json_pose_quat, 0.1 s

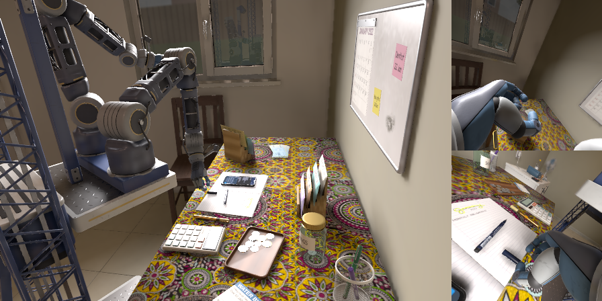R 486 -148 29, 17 -29 -94, -86 -50 0, 14, tips 14 20 90, 14 58 91, 5 37 62, -9 34 56. L 604 81 500, 44 -83 -34, -88 -48 4, 14, tips 14 -20 90, 14 -58 91, 5 -37 62, -9 -34 56. Camera -190 -968 612, 65 67 -37, 70 -72 -7
{"right": {"position": [0.486, -0.148, 0.029], "rotation": [0.086, 0.854, -0.491, 0.149], "gripper": 0.014, "thumb": [0.014, 0.020, 0.090], "index": [0.014, 0.058, 0.091], "middle": [0.005, 0.037, 0.062], "ring": [-0.009, 0.034, 0.056]}, "left": {"position": [0.604, 0.081, 0.500], "rotation": [0.307, 0.710, -0.408, 0.485], "gripper": 0.014, "thumb": [0.014, -0.020, 0.090], "index": [0.014, -0.058, 0.091], "middle": [0.005, -0.037, 0.062], "ring": [-0.009, -0.034, 0.056]}}

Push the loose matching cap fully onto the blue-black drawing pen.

{"right": {"position": [0.487, -0.153, 0.010], "rotation": [0.085, 0.855, -0.489, 0.149], "gripper": 0.015, "thumb": [0.014, 0.020, 0.091], "middle": [0.005, 0.036, 0.062]}, "left": {"position": [0.604, 0.081, 0.499], "thumb": [0.014, -0.020, 0.091]}}
